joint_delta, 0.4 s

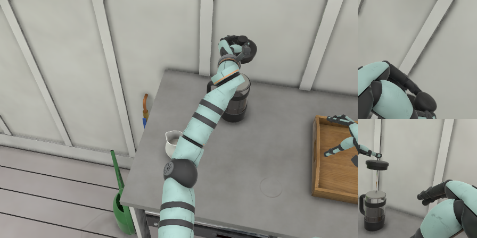R joints -37 145 59 106 -110 18 -83, 547 -85 302, 25 67 -70, 95 -2 31, 81, tips 13 -10 103, 18 89 104, 3 90 105. L joints 91 32 -26 49 31 -58 130, 817 193 361, 82 -53 -23, -54 -84 0, 16, tips 12 -18 105, 12 -56 105, 6 -37 55. Torso joints 231. Camera -116 155 1160, 59 16 -79, 22 -97 -3

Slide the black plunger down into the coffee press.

Rt500500500i500500500 L483500501514491504507485t501492498i501507498m500500500
